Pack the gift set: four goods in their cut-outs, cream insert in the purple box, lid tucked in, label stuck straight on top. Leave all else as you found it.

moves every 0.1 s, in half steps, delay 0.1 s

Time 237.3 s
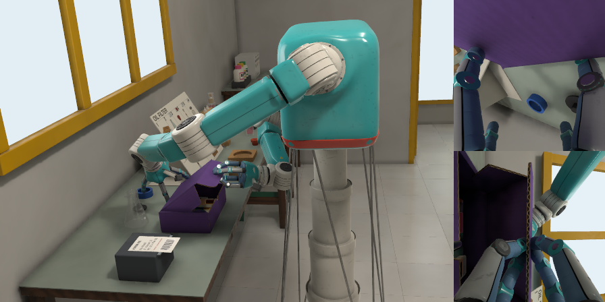C518 R481633611404477482505425566003t500492623i508500623m500509623r492500622e529613686 L440647631512577563520560423126t500572623i573500623m500427623r427500623e476583543

R488514501503500516500t500501500i500500501m500499500r501500500
R490512499t500499500i502500500m500501500r499500500 Lt500504498
R490510499500502498500t500497500i503500500m500502500r497500500
R492508497499502492500t500496499i504500499m500503499r496500499
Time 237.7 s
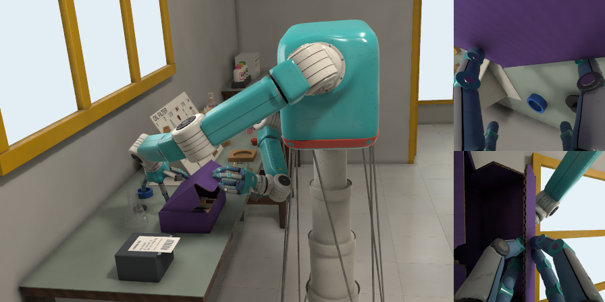C518 R480635611407467481514425564007t500491624i509500624m500511624r490500623e530614682 L440647631512577563520560423126t500572623i573500623m500427623r427500623e476584543

R492508497499500490500t500491499i510500499m500507499r491500500
R492508497499500488500
R492508497497500486500t500489500i512500500m500511499r488500501
R492508499497500484500t500493500i508500501m500510500r493500501
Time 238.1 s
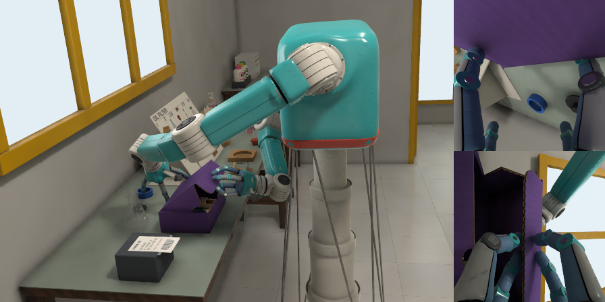C518 R480637610405473481509425565024t500482623i518500623m500519623r482500623e530614681 L440647631512577563520560423126t500572623i573500623m500427623r427500623e476584543

R490508499497500484500m500508500
R492506501496502482500t500494500i506500500m500511500r494500500
R494506501496502478500
R494506501496500474500t500496500i505500500m500509501r495500500 Lt500504499
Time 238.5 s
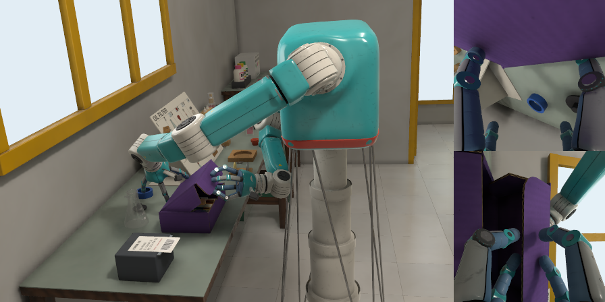C518 R479639609403484482500426567041t500474623i526500623m500528621r475500623e531614682 L440647631512577563520560423126t500573623i573500623m500427623r427500623e476584543

R494504501493500472500t500498500m500507502e493494513
R494502501493502470500
R496500502493502465500m500504503 Lt500504498
R496498502492500461500m500503503
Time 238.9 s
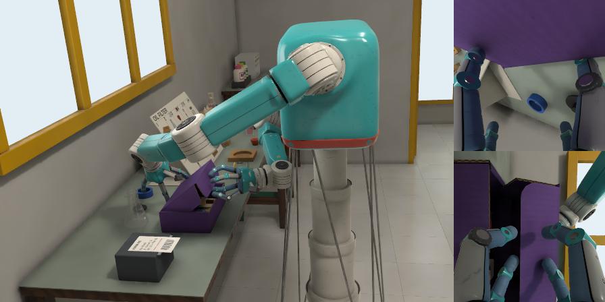C518 R479640608402503483486430570049t500471623i529500623m500534622r471500623e530614684 L440647631512577563520560423126t500573624i572500623m500427623r427500623e476583543

R496496502490500459500m500501503e492492521
R498496502490500459500m500500502
R498494502490500459500m500499501
R498494502492500457500m500499501e489490515
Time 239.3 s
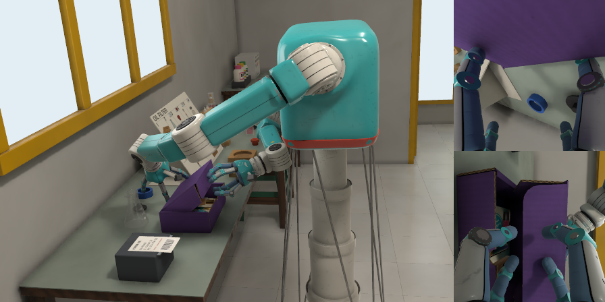C518 R479640608406530481467442574048t500471623i529500623m500533624r471500623e529613689 L440647631512577563520560423126t500573623i573500623m500427623r427500623e476584543

R498494500492500459500m500500501
R498494500493500465500
R498496500494500474500m500502501
R498496500497500484500e490492505
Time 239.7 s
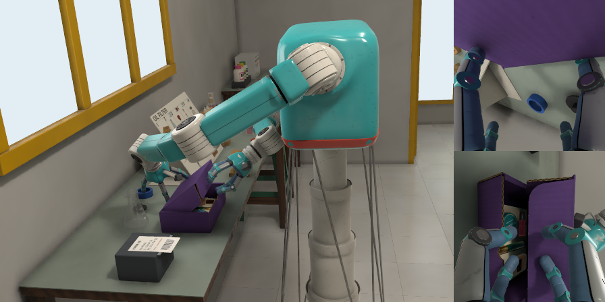C518 R480639608418553479453457577044t500471623i529500623m500529623r471500623e528611691 L440647631513577563520560423126t500573623i573500623m500427623r427500623e476584543

hold
Rm500504501
hold
Rm500505501 Li501500500
L506500497500500502500
Rm500506501 L508498497501498506500
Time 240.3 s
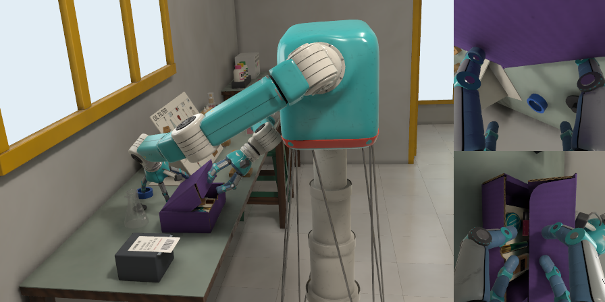C518 R480639608420557479451460577044t500471623i529500623m500528623r471500623e527610691 L440647631513577563520560423126t500573623i573500623m500427623r427500623e476584543

R498500500498500498500 L510498497501498512500
L512498497502498518500
R496502500500498498500m500507502 L514498497502498522500t500502499e495490468
R496508502500498496500 L516500497502500522500t500500499i502500499
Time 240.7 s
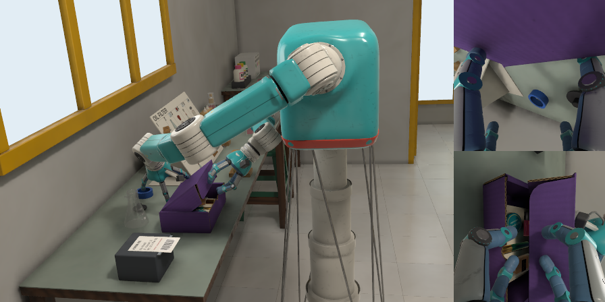C518 R480639608421557479451461578044t500471623i529500623m500528622r471500623e527611691 L440646631506576565516563424126t500576622i572500624m500427623r427500623e476583539

R496510502497498494500m500508502 L516504497500500522500t500499500
R496514502m500509503 L516506497500500522500i503500498
R496514502500500496500m500510503 L516506497500502522500t500500501i503500498
R496514502500500496500m500511502 L518508496500502520500i504500498
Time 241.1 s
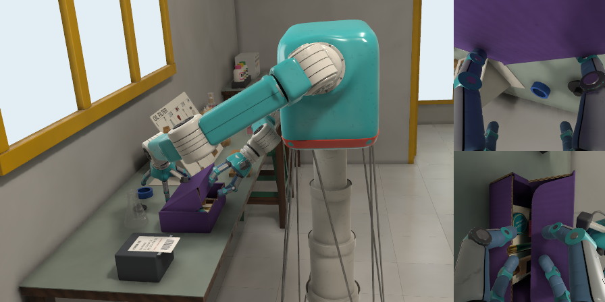C518 R481642608423559477449463577043t500471623i529500623m500527623r471500623e528611692 L442644630494574567508567426126t500574622i571500624m500427623r427500623e475581533

R494514503500500496500 L518508496500500520500t500498501
R496516500 L518510496500500520500i506500498
R498516500500498498500m500512502 L518510496500500520500i507500498
R498514502e498498502 L518512496500500520500t500499500e513520487
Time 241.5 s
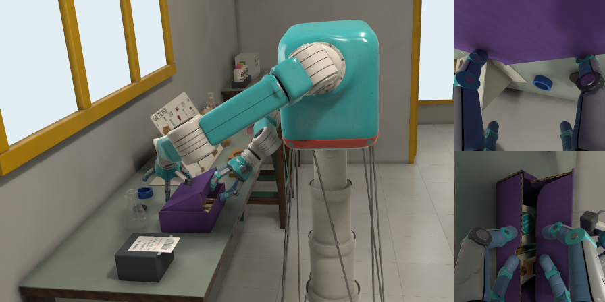C518 R482646608424561478448464578043t500471623i529500623m500527623r471500623e529612692 L443643630485571569498569428126t500573623i569500624m500427623r427500623e475581530

R500512502m500512501e498498502 L518512496500500522500i509500497e517526486
R500510502 L516514497500500522500i510500496e523538486
R502508502 L516516497500500520500i512500495
R502504500500500500500 L516516497500500522500i513500495
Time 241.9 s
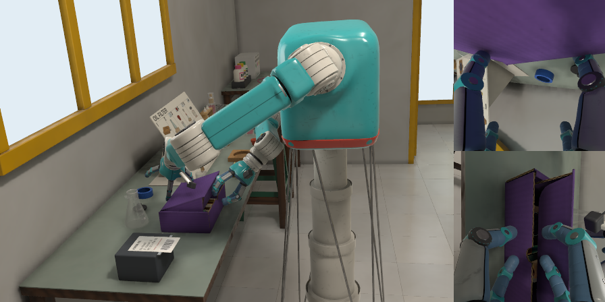C518 R483650608425562477447465577044t500471623i529500623m500528624r471500623e530613692 L445642630476566571489570430126t500572623i567500625m500427623r427500623e477584526

R504498500m500512501 L514518497500498522500t500501500i515500494
R508492499 L514518497498498520500i516500493
R512488499 L512518497498498518500i517500492
R516486497m500511501 L510518497497498516500t500502499i518500491
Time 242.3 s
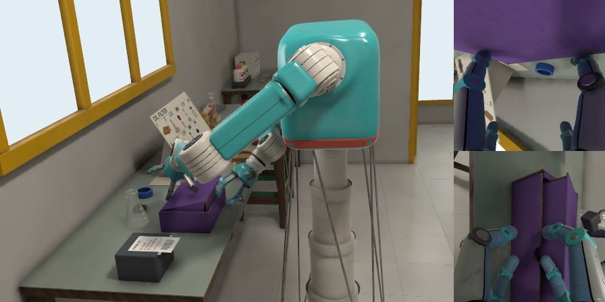C518 R485651607425562477447465577046t500471623i529500623m500530623r471500623e532614691 L447642629468561572480570431126t500572624i567500626m500427623r427500623e482590524

R520484494 L510514497499500512500i518500491
R518488494m500500499 L510512497501500508500i516500492
R512492497m500492499e498498498 L508512497501500506500t500504498i512500494
Rm500491499
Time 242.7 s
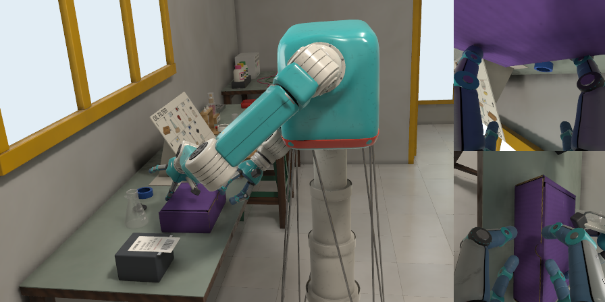C518 R489648607425562477447465577055t500471623i529500623m500539624r471500623e533615691 L447642629463559572474568431126t500571624i576500622m500427623r427500623e485595523

Li508500496
Rm500496500 Lt500504498i507500496
Lt500505498i505500496
Li505500497
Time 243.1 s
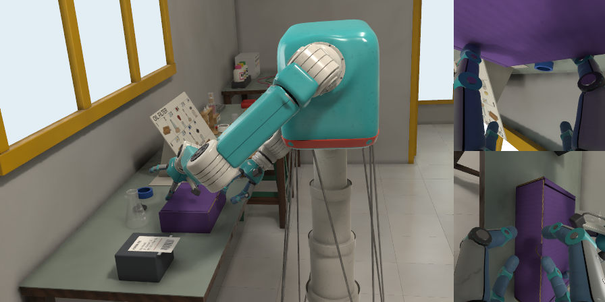C518 R490648606425562477447465577046t500471623i529500623m500530623r471500623e533614691 L448642630462558572473568431126t500571624i578500622m500427623r427500623e486595523

Li504500497
R498498500 Lt500505498i503500498
Li502500499
Lt500505498i501500500
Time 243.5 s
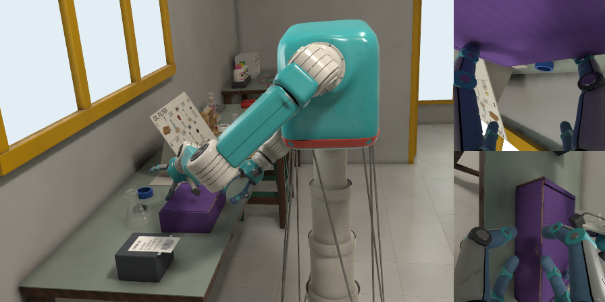C518 R489648606425562477447465577045t500471623i529500623m500529623r471500623e533614691 L448642630462558572473567431126t500572623i578500621m500427623r427500623e485595523

Lt500505498i500500501
Li499500501
Lt500505498i498500501
L506512495500498504500i497500501
L508514495503496510500
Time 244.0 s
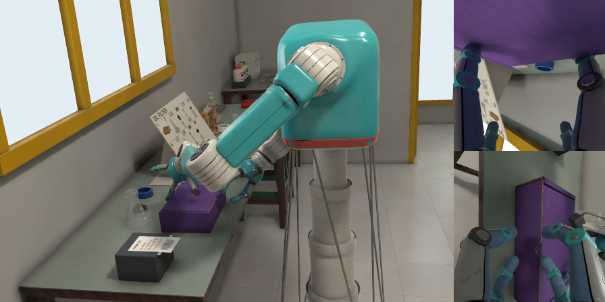C518 R489648606425562477447465577045t500471623i529500623m500529623r471500623e533614691 L448642630463558572473568432126t500573623i577500622m500427623r427500623e485595523

L511514493503496516500t500505498i496500501
L511514493504496520500i495500502
L509516493502496520500
L505520493499496516500t500502499i496500502
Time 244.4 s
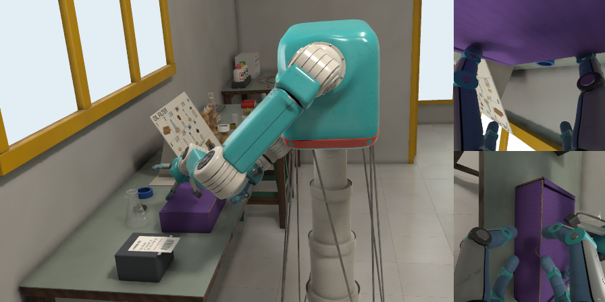C518 R490648606425562477447465577045t500471623i529500623m500529623r471500623e533614691 L449642629458552574466567434126t500575622i575500622m500427623r427500623e490600521

L502522496497496512500t500501499
Lt500500499i497500501
Li497500501
Lt500499500
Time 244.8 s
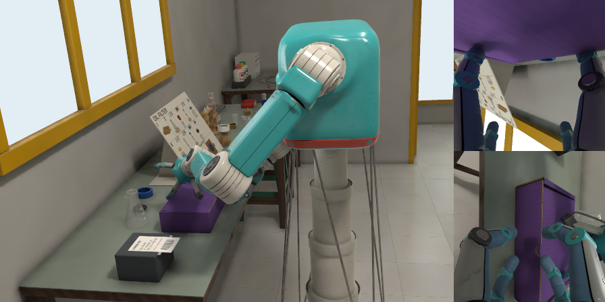C518 R490648606425562477447464577045t500471623i529500623m500529623r471500623e533614691 L451641629456549576462566435126t500575622i573500623m500427623r427500623e492602520

L498522496
L498516496
L496510496t500500501i498500502
L498494496t500500501
L499476494t500499501
L509458489491500511500
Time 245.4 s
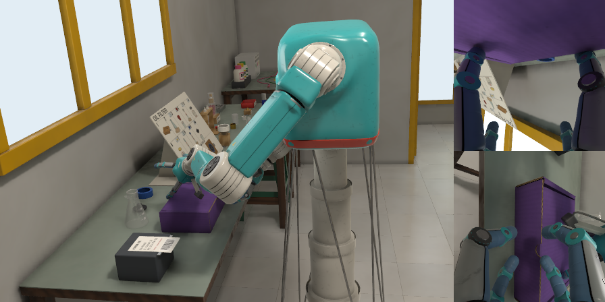C518 R489648606425562477447465577045t500471623i529500623m500529623r471500623e533614691 L451641629455550574463565434126t500574623i572500624m500427623r427500623e492602520

L520448482481504514500i501500499
L531448467469510517500
L538450450458516522500i502500499
L534450435450524529500
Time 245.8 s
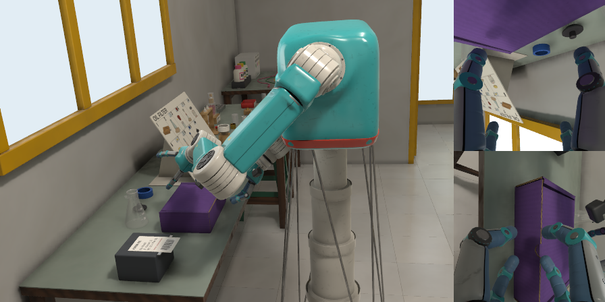C518 R489648606425562477447465577045t500471623i529500623m500529623r471500623e533614691 L454631625453555569455552427126t500573623i571500624m500427623r427500623e488596516

L525452423449528535500
L512458415449532539500
L502470411453536540500e489406443
L486492415456538542500
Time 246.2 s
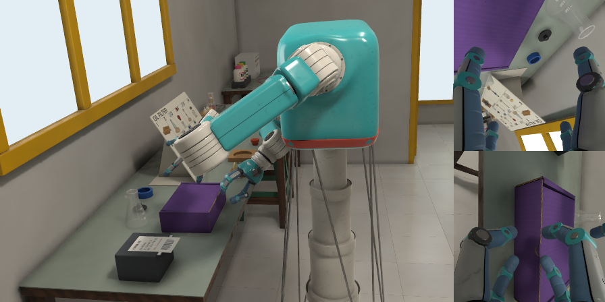C518 R489648606425562477447465577045t500471623i529500623m500529623r471500623e533614691 L459622608450566556432510427126t500573623i573500623m500427623r427500623e481577507

L477518426457536540500
L471538444461534536500
L470548463467528531500
L476540480476520522500
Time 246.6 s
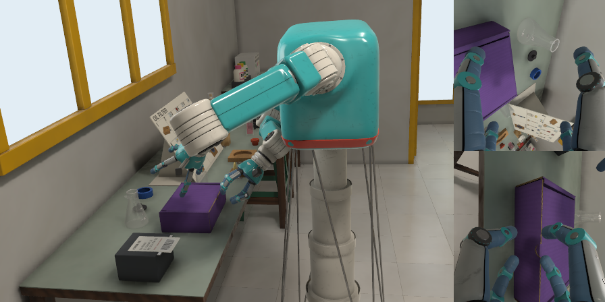C518 R489648606425562477447465577045t500471623i529500623m500529623r471500623e533614691 L455625592444567549419468452126t500573623i573500623m500427623r427500623e482565498

L485528493485514511500
L492512499492506505500
hold
hold
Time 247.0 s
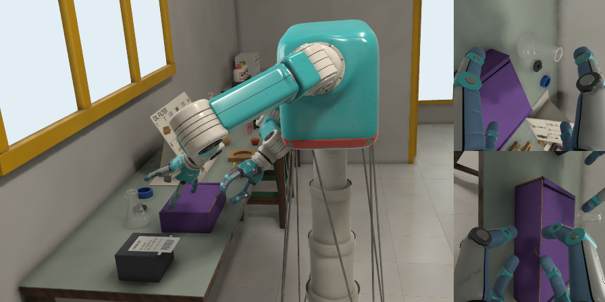C518 R489648606425562477447465577045t500471623i529500623m500529623r471500623e533614691 L451632589442567547418453466126t500573623i573500623m500427623r427500623e482565498

L502498500500500500500 B499500500
B490500500
R502498500 B476500500
L510494499 B466500500
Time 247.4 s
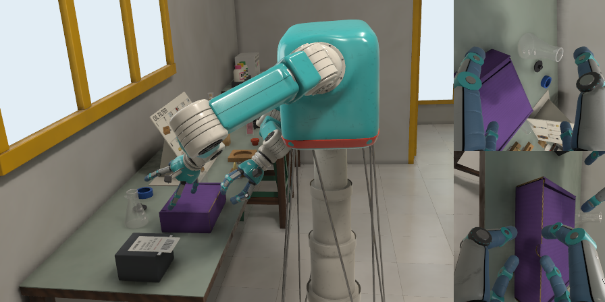C518 R490649606425562477447465577045t500471623i529500623m500529623r471500623e534614690 L451632589443567546418453466126t500573623i573500623m500427623r427500623e483565498

B465500500
B473500500
hold
hold
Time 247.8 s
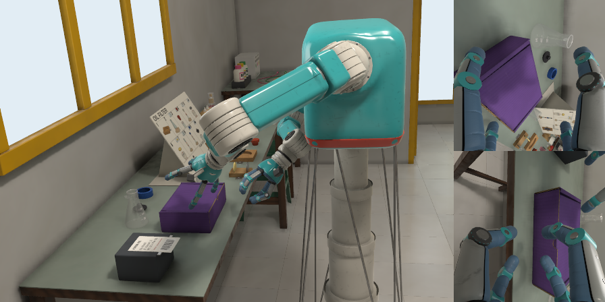C518 R505648603425562477447464577045t500471623i529500623m500529623r471500623e548614688 L467631586442567547418453466126t500573623i573500623m500427623r427500623e496565496

hold
hold
hold
hold
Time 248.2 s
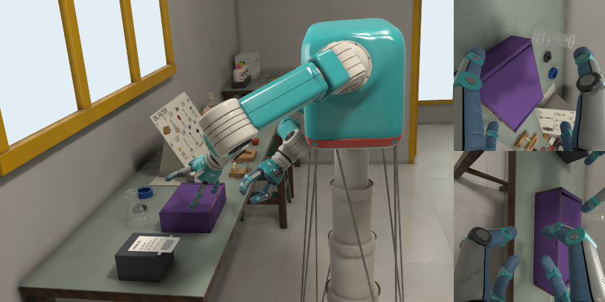C518 R505648603425562477447465577045t500471623i529500623m500529623r471500623e548614688 L466632586442567547418453466126t500573623i573500623m500427623r427500623e497565496

hold
hold
hold
L501496492496502502500
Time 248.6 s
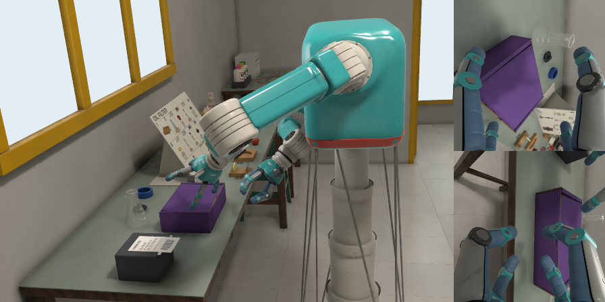C518 R505648603425562477447465577045t500471623i529500623m500529623r471500623e548614688 L466632586442567547418453466126t500573623i573500623m500427623r427500623e497565496

L500496480493504507500t500495500i496500500m500504500r504500500
L499494466489508511500t500488500i488500500m500512500r512500500
L502492452483512516500t500489500m500512500r512500500
L503490440476514520500t500491499i490500499m500511499r511500499
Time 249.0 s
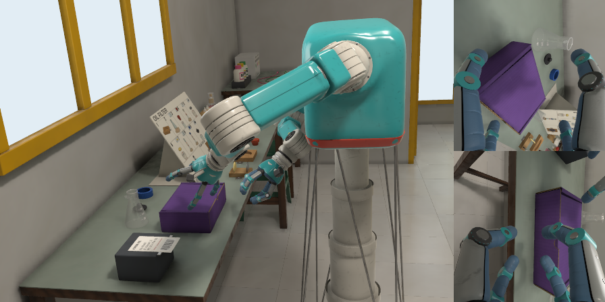C518 R505648603425562477447465577045t500471623i529500623m500529623r471500623e548614688 L466632582441567545420448472121t500567624i568500624m500432624r432500624e498563493

L504492429472516525500t500494500i490500500m500511500r511500500
L505494427470518525500t500494500i489500500m500511500r512500500
L509498427468518523500t500495500i488500500m500512500r512500500
L510498429468516523500t500494500i489500500m500512500r512500500
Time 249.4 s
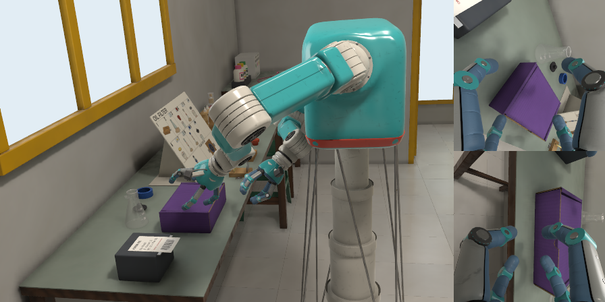C518 R505648603425562477447465577045t500471623i529500623m500529623r471500623e548614688 L466630568435565540428431493097t500557624i554500623m500447623r447500623e504557485

L512498429468516523500t500493500i489500500m500512500r512500500
L512498429468516523500t500492500i488500500m500512500r512500500
L514498428466518523500t500491500i488500500m500512500r512500500
L514500430466516521500t500491500i488500500m500511500r510500500
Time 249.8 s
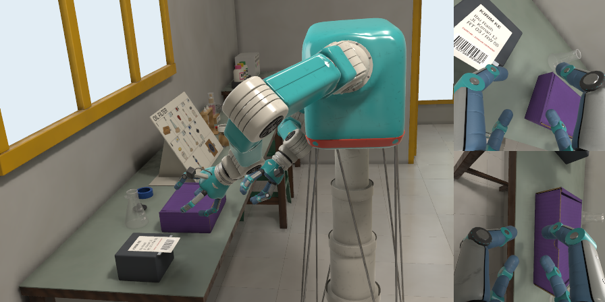C518 R505648603425562477447465577045t500471623i529500623m500529623r471500623e548614688 L468630552429562533441422520075t500549623i541500623m500461623r461500623e511552477

L512502431466516521500t500489500i494500500m500505500r505500500e532482477
L510508433466516521500t500488500i495500500m500504500r504500500e526486482
L508514437466514521500t500494500
L504524451464514519500t500492497i485500495m500515495r515500495
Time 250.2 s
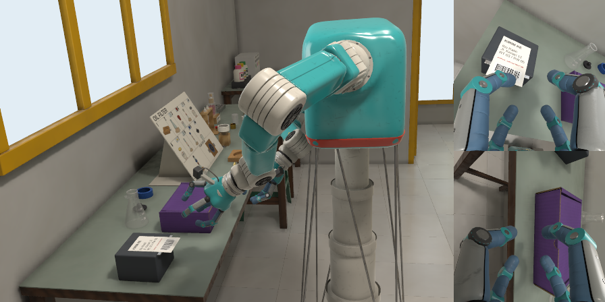C518 R505648603425562477447465577045t500471623i529500623m500529623r471500623e548614688 L471631537423557527458422547053t500536624i531500623m500470623r470500623e518548472

L501532468466514519500t500496500i499500500m500501500r501500500
L497534488469512517500t500491497i489500496m500511496r510500496
L496534502473510514500t500499501i506500502m500494502r494500502
L495524509481506510500
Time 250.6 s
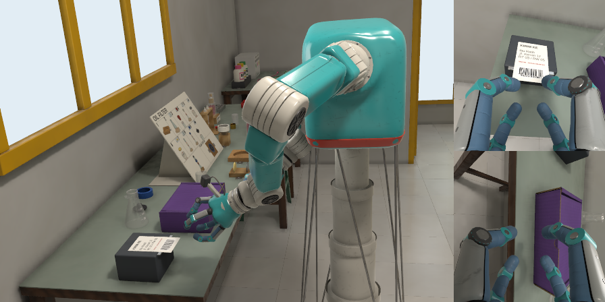C518 R505648603425562477447465577045t500471623i529500623m500529623r471500623e548614688 L471637529418553522473431567039t500529622i524500622m500477622r477500622e518553472

L497516510488504505500
L499506506494502503500
hold
Lr499500500
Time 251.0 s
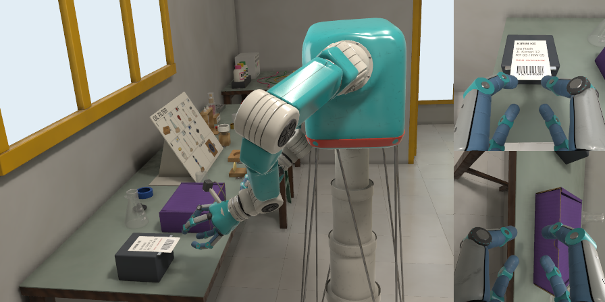C518 R505648603425562477447465577045t500471623i529500623m500529623r471500623e548614688 L470642531416550519481439577043t500528623i528500623m500472623r472500623e515558475

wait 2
L494500503
L486506505
L475512508500498500500
L467518509t500496500i495500500m500504500r504500500
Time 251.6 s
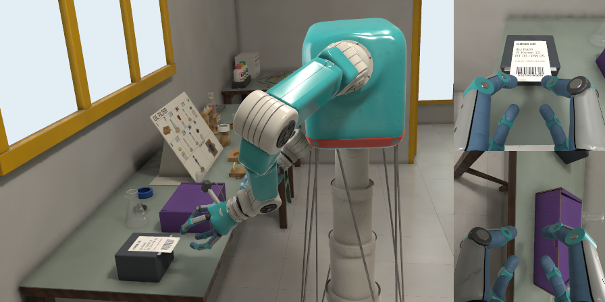C518 R505648603425562477447465577045t500471623i529500623m500529623r471500623e548614688 L469642531416550519481439577043t500528623i529500623m500472623r472500623e514559476

L463520509t500495500m500505500r505500500
L465520509t500495500i494500500m500505500r505500500
L469516509t500499499i498500499m500502499r502500499e480510520
L474512506t500495499i492500498m500507498r507500498
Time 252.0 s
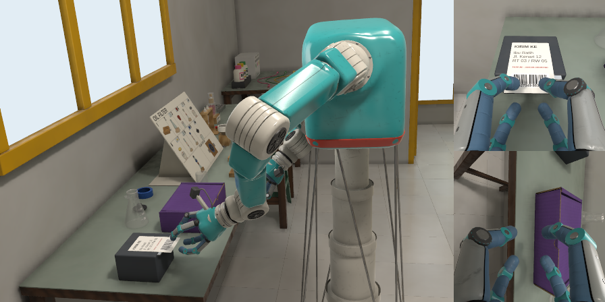C518 R505648603425562477447465577045t500471623i529500623m500529623r471500623e548614688 L461647533415550519481439576036t500525623i525500623m500475623r475500623e510562479

L482510504t500498500i498500500m500502500r502500500
L488506501t500497499i495500498m500505498r505500498
Lt500501501i501500501m500498501r498500501
Li502500501m500498501r499500501
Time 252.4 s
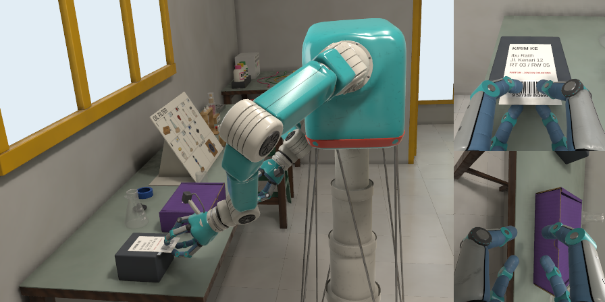C518 R505648603425562477447465577045t500471623i529500623m500529623r471500623e548614688 L456650534415550519481439576028t500521622i520500622m500480622r479500622e508564482

Lt500498501i499500501m500501501r501500501
L500496500t500495500i496500500m500504500r503500500
Lt500495500i495500500r504500500
Lt500495500i495500500m500504500r504500500
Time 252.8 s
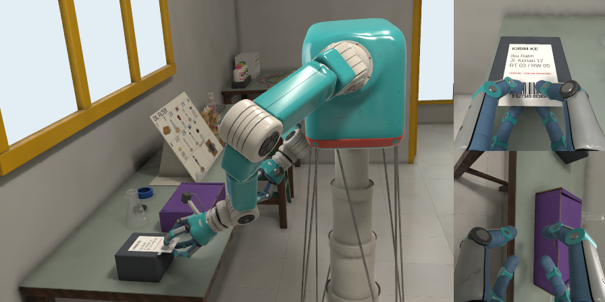C518 R505648603425562477447465577045t500471623i529500623m500529623r471500623e548614688 L456650534415550519480439577024t500518623i518500623m500481623r481500623e508564482

L502498500t500495500i495500500m500504500r504500500
Lt500495500i495500500m500504500r504500500
Lt500495500i495500500m500504500r504500500
Lt500495500i495500500m500504500r504500500
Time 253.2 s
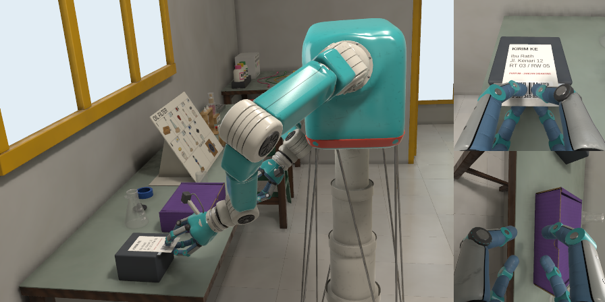C518 R505648603425562477447465577045t500471623i529500623m500529623r471500623e548614688 L456650534415550519480439577013t500512623i513500623m500486623r485500623e508564482

Lt500495500i495500500m500504500r505500500
Lt500495500i494500500m500505500r505500500
Lt500495500i499500500m500505500r505500500
Lt500497498i494500497m500505498r504500498
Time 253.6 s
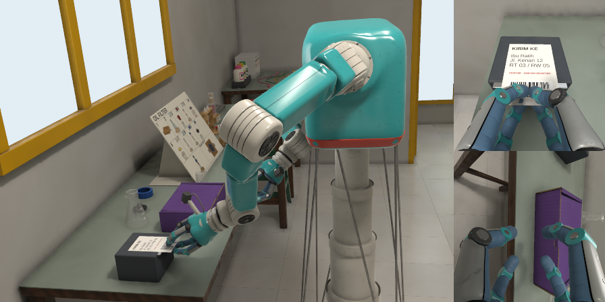C518 R505648603425562477447465577045t500471623i529500623m500529623r471500623e548614688 L456650534415550519480439577006t500508624i509500625m500488624r488500624e508564482

Lt500493495i488500492m500510493r510500493
Lt500490493i484500490m500514491r514500491
Lm500514491r514500491
Lt500490494i483500490m500514492r514500492
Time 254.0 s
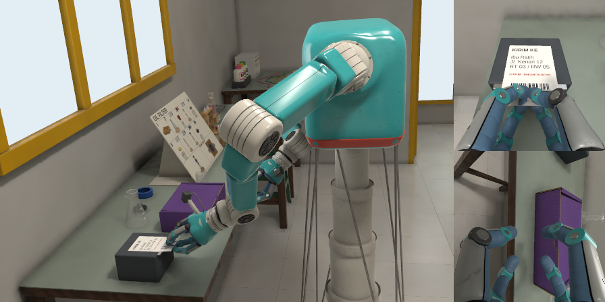C518 R505648603425562477447465577045t500471623i529500623m500529623r471500623e548614688 L456650535415550518481439577002t500506623i509500623m500491622r490500622e508564482

hold
hold
R503498508496500498500 L502500500
R506498518491500495500t500505500i496500500m500495500r504500500 L502496500
